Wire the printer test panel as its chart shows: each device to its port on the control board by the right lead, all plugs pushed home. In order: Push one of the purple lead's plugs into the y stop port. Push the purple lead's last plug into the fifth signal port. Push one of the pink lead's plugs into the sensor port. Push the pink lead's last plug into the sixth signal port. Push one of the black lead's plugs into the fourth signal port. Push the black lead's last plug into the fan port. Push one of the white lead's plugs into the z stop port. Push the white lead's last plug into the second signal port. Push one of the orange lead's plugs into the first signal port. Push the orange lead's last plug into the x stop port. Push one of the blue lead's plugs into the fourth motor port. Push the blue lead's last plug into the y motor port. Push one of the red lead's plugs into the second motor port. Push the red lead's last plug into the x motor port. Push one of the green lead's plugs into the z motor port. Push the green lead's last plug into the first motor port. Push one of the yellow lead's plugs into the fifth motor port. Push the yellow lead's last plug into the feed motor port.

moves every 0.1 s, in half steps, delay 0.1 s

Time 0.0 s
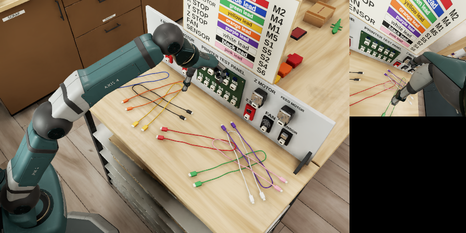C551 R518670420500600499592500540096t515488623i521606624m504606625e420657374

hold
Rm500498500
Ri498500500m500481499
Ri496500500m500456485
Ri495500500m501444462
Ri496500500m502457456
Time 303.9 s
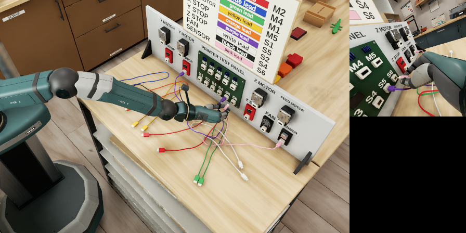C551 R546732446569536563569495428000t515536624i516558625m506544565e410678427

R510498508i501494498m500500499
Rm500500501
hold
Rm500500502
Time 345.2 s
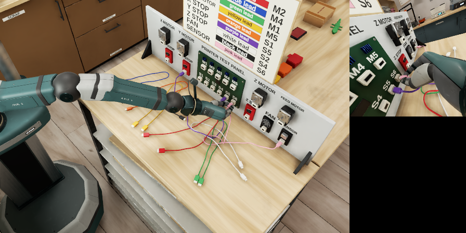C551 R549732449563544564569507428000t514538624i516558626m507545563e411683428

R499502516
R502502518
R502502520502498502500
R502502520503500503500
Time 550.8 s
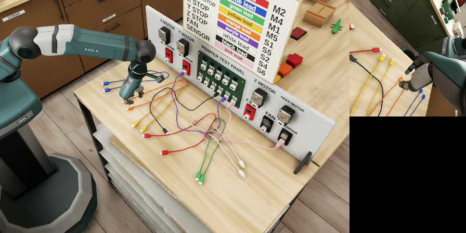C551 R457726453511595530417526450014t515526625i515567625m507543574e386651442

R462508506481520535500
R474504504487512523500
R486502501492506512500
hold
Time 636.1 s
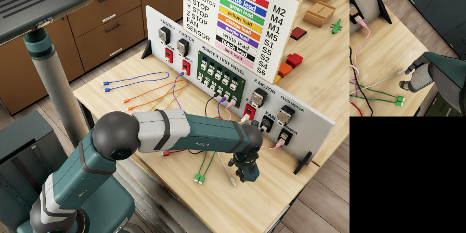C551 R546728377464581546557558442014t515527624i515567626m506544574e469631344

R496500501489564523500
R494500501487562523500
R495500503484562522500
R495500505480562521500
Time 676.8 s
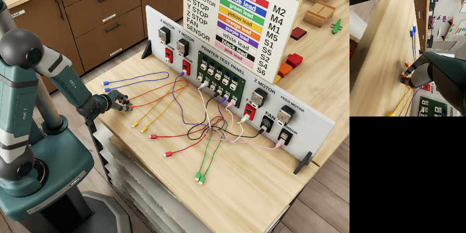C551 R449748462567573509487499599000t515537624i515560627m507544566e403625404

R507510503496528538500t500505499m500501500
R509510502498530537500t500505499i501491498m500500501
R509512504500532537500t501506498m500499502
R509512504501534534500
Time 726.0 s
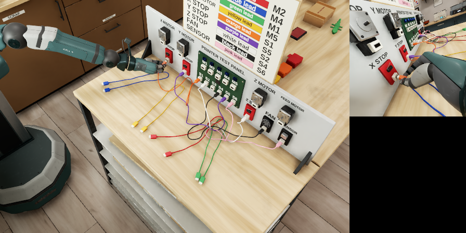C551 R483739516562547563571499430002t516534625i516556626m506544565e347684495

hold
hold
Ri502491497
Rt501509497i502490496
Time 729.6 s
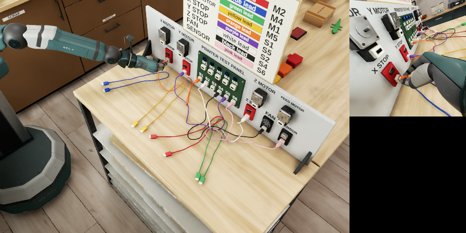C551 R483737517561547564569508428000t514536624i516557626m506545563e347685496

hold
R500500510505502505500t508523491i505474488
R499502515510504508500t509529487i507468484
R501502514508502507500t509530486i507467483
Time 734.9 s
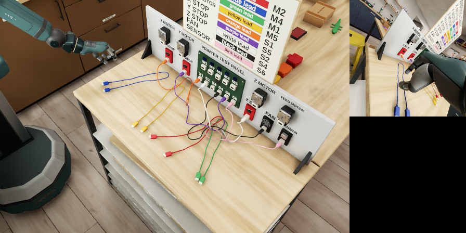C551 R424727509538593505592462509016t515525624i515568625m507544574e315631493

R417502512441456501500
R416504510443456502500
R416504510443456502500
R418506510445454500500
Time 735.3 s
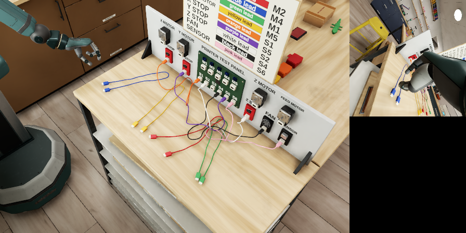C551 R407727510541589478583474550016t515525624i515568625m507544574e304624494

R428506509449458499500
R438506507455462500500
R456506505467472499500
R470504502480482500500
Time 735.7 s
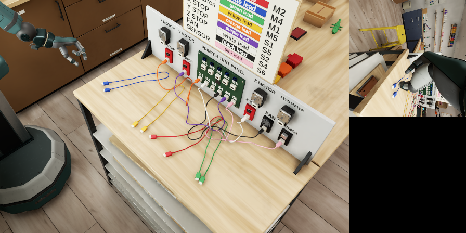C551 R394728510551578464566492575016t515525624i515568625m507544574e295619494

R486502501490492500500
hold
hold
hold
hold
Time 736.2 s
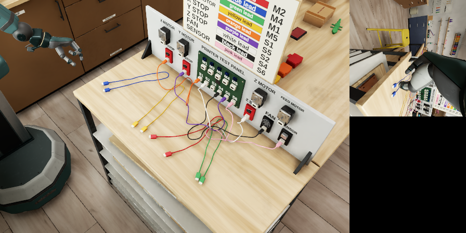C551 R390728510554574461559500581016t515525624i515568625m507544574e292619494

hold
B504500500
B511500500
B520500500
B529500501
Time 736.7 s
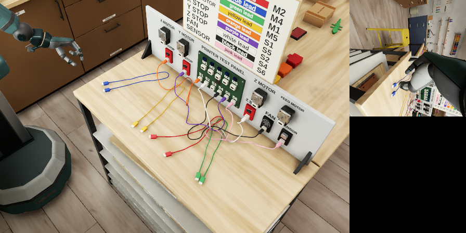C551 R391728509554574461559500581016t515525624i515568625m507544574e294619493

B537500501
B544500502
B551500502
B557500502
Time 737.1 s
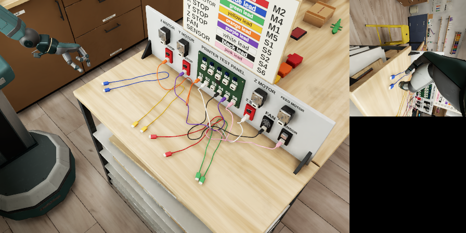C551 R400728501554574461559500581016t515525624i515568625m507544574e304619482

B563500502
B567500503
B569500503
B572500503
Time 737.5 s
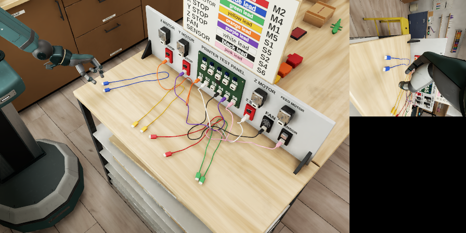C551 R419728481554574461558500581016t515525624i515568625m507544574e322619464

B573500503
B573500503
B573501503
B571501503
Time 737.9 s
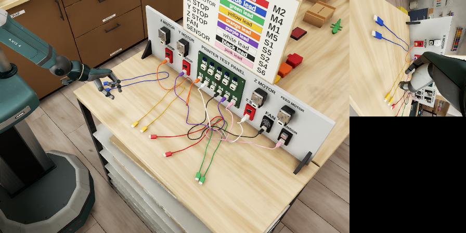C551 R440728460555574462558500582016t515525624i515568625m507544574e343619443

B567500502
B563500500
B559500502
B553500502
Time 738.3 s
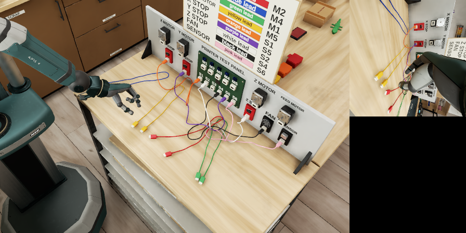C551 R458728443555574462557500582016t515525624i515568625m507544574e363619423

B546500502
B539500501
B532500501
B523500501
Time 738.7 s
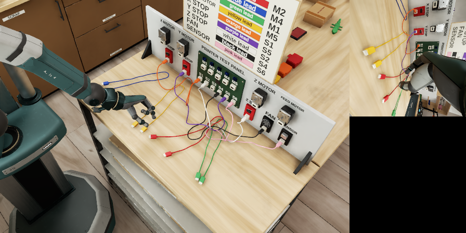C551 R473728429555574462557500582016t515525624i515568625m507544574e377619409

B514500501
hold
hold
hold
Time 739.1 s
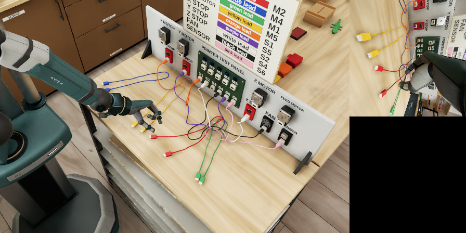C551 R479728423555574462557500582016t515525624i515568625m507544574e382619404

R486502513500496500500 B500500500
R471504529500492500500
R449504550500486500500
R435506567500480500500
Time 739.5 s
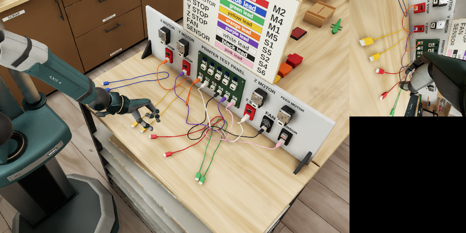C551 R477729426556574464554500584016t515525624i515568625m507544574e381618404

R424510582500476500500
R418512594500472500500
R416512602500468502500
R419512606500468502500
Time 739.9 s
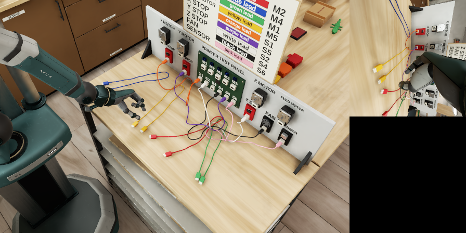C551 R464730439561574472542500591016t515525624i515568625m507544574e375617407

R421512605500468502500
R419512608500466500500
R415514607500466500500
R411518601500466502500
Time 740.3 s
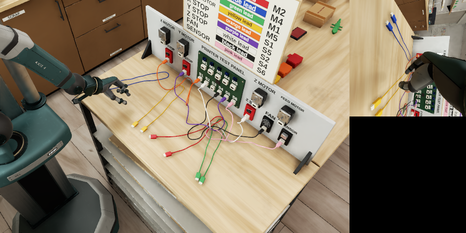C551 R446733463566574488517500598016t515525624i515568625m507544574e372616411

R413520590502470502500
R421518579502472502500
R437514559500478502500
R456510540500486500500
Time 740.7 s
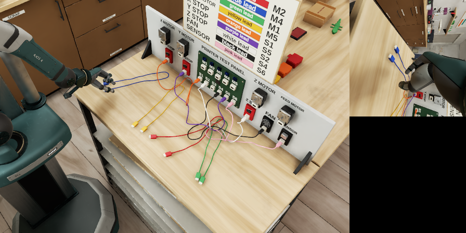C551 R429736481567574502496500600016t515525624i515568625m507544574e371618418

R476506522
hold
R495500503
R497500503500500500500
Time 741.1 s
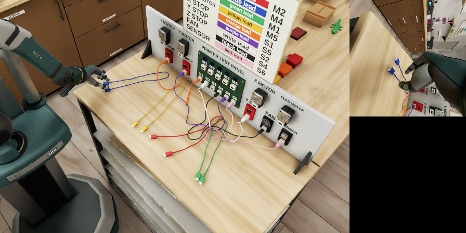C551 R424738486567574507490500599016t515525624i515568625m507544574e370618420

hold
R498500500500500500500
hold
R498500502
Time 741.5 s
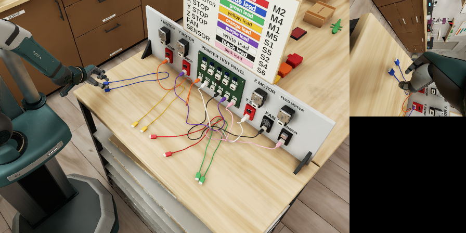C551 R423738486567574507489500599016t515525624i515568625m507544574e370618420

R500500502
hold
hold
hold
R496518501
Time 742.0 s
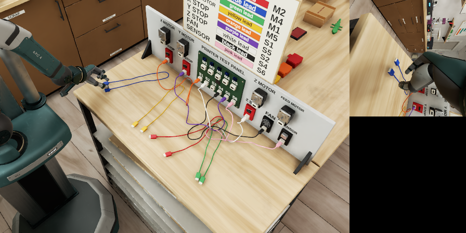C551 R423738486567574507489500599016t515525624i515568625m507544574e370618420

R494536501500498500500
R494542501
R496536501
R498530498
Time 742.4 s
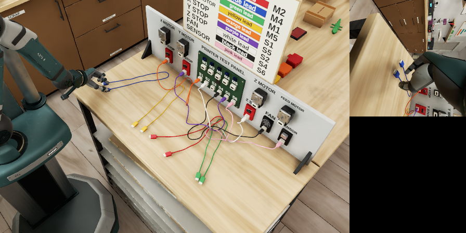C551 R422744487566574508488500599016t515525624i515568625m507544574e374621426

R498526500
R500516500
R500506500
Rt501505500i500496500
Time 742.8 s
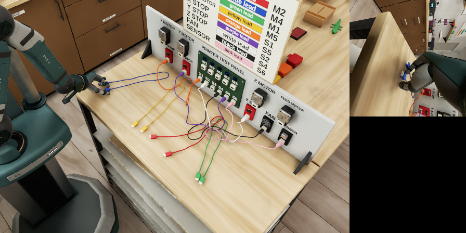C551 R422748487567574508488500599016t515525624i515568625m507544574e377624430

hold
Rt501505500i500495500
Rt501505500i501494500
Rt501505500i501493500
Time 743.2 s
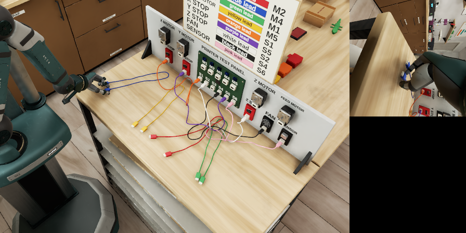C551 R422748487567574508488500599012t514528624i515567626m507544574e377624430

Ri501493500
Rt501505500i501491499
Rt500505500i501490499
Ri501489499
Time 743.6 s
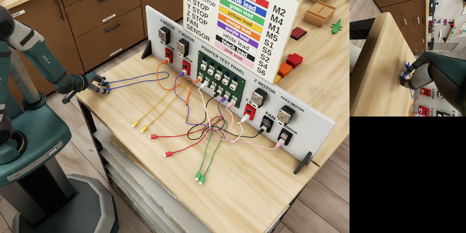C551 R422748487567574508488499599006t515533624i515564627m507544574e377624430

Rt501503499i502492498
Rt501506498i502488496m500500498
Rt502510496i503485494m500500497
hold
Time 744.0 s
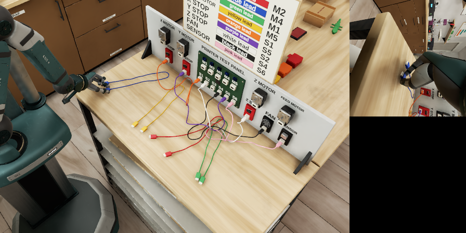C551 R422748487567574509488499599004t515534625i515562627m507544574e377624430

Rt501512496i502485495m500500497
Rt501511497m500500497
Rm500500497
hold
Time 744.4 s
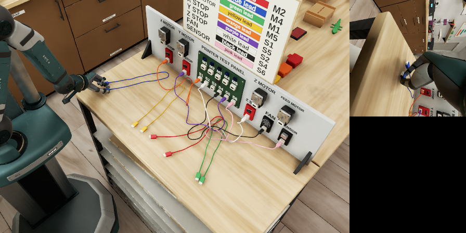C551 R422748487567574508488499599003t515535624i515561626m507544570e377624430

R502506498497504507500t500508498i502487497m500500497
R504508499498510517500t501507498i502488497m500500497
R504508501496518528500t501506498i502489497m500500497
R507508505497524533500i502491497m500500497
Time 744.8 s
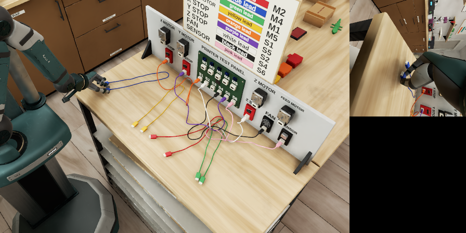C551 R422748487563577506491499600004t515534624i515561627m507544567e376623430

R508510507498530537500m500500499
R510510506500534539500t501507498i501494498
R510510506502536536500m500500501
R509510504505536534500i501495499m500500502
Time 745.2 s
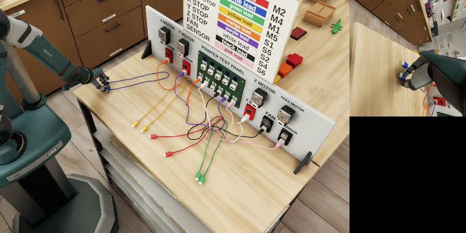C551 R423748488542591496512499599005t514531625i516558625m507544565e376622427

R509512504507538531500
R509512504509540531500i500497500
R511512504510540528500t504510498
R511512504514540526500
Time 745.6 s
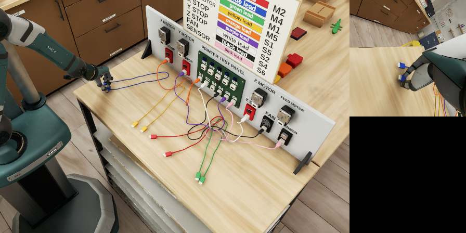C551 R423748489519598492538500592006t511529625i516555625m507544567e377622427

R511512502516542525500t504511498m500500501
R509512502517542523500
R508512500519542522500i500498499
R508514500521542520500
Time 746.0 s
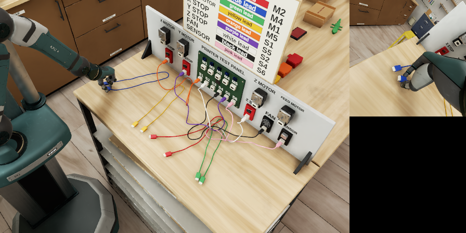C551 R424748490500600500563500578006t509529625i516555625m507544567e378623427

R508514500522542518500
R508514500524540517500
R508514498526540515500
R507516496530540514500
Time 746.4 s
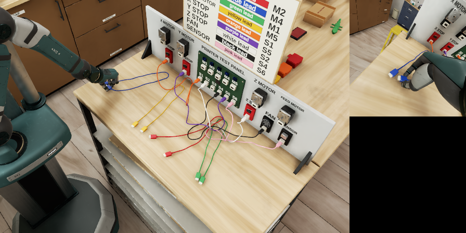C551 R425748491489598514581501559006t509530624i516557625m507544568e379623427

R508518498532538514500
R506520499533536511500
R506520499535534509500
R505522497537532508500
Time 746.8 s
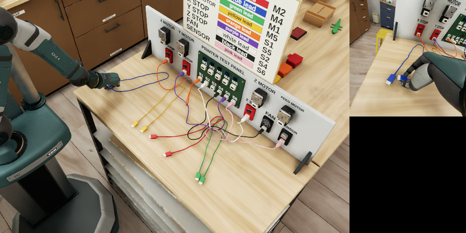C551 R427747491485592537594501535005t510531624i516558626m507544568e380624427

R507522496540530506500
R509520496542528503500
R509520496542526503500
R509520494542522503500
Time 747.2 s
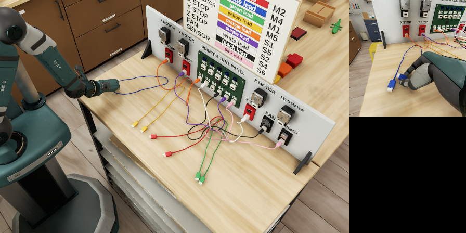C551 R428748491493575566599500511005t516532625i516558626m507544568e385627431

R509520494543520501500
R509520496543516499500
R509520496537512500500
R508518498525508501500
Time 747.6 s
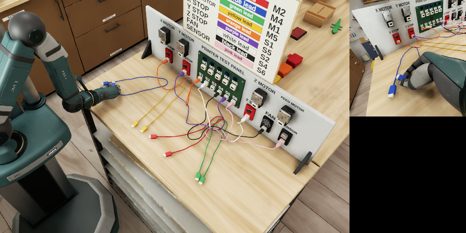C551 R429749491502554584600500498006t517530625i516556625m507544568e394637440

R506514499514504499500
hold
hold
hold
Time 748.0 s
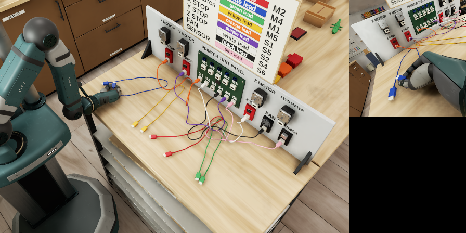C551 R430749491507539592600499493006t518528625i516554625m507544568e398644444

Rt498514497i501495499
R504508499t498518495i501491497m500500499
R504490501m500500497
R506468499498502502500
R516442490500504500500t500516496i502491497m500500497
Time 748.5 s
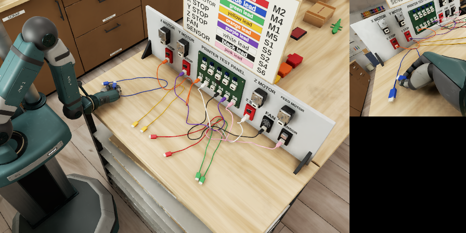C551 R430749491507540592600500493005t517530625i516555625m507544566e398643443

R532430479500508500500t500511498i501493498
R561442462500516500500t501509498i501494498
R585460447500522500500m500500501
R599468438500526500500
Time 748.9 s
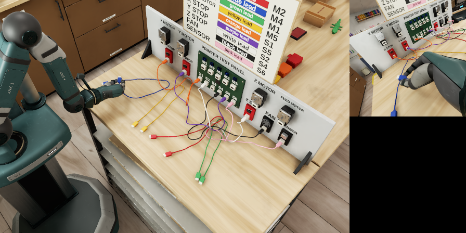C551 R440736485515540591599500484005t515532625i516558626m507544564e392632432

R600470433500526500500t500510497i501492497
R602472433500526500500t501510497i502490497
R604472432500524500500t501511497i502489497m500500499
R604472430498524500500t501513496i502488496
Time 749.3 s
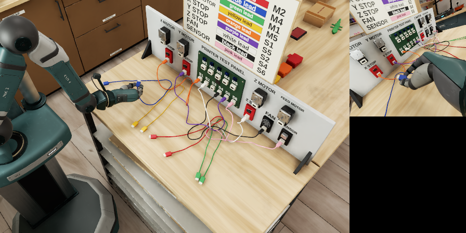C551 R462730473531540587594501466004t515532625i516558626m507544565e394628422

R604472430498522498500t501514496i502486495m500501498
R604472430500522498500
R606472430500522500500
R604470430500520500500
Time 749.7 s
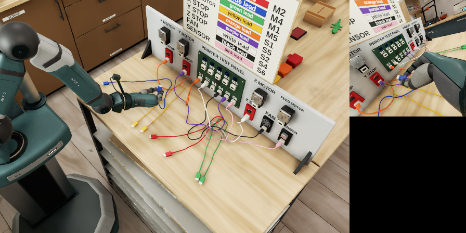C551 R483724460544540581588500452005t515532625i516558626m507545563e397627415

R603470428500518500500
R603472428500518500500
R604472430500516500500
R598472434498516498500
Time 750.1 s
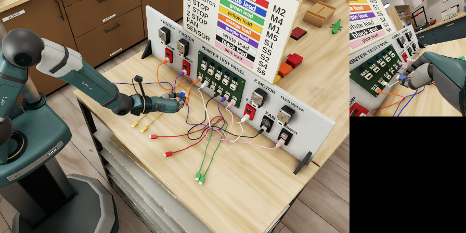C551 R505718447553540575581501441005t515532625i516558626m507545563e401629410

R589476438498514498500
R569482450500510500500
R546488466500508500500
R522494481
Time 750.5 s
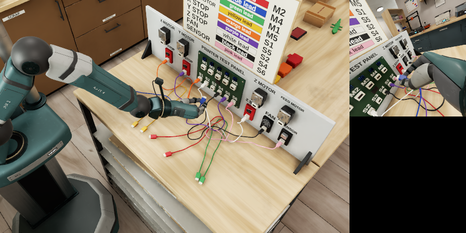C551 R522713436559540570576501435005t515532625i516558626m507545563e406632406

R508498490t501511497i502490497
Rt501508498i501493498
Rm500499502
hold
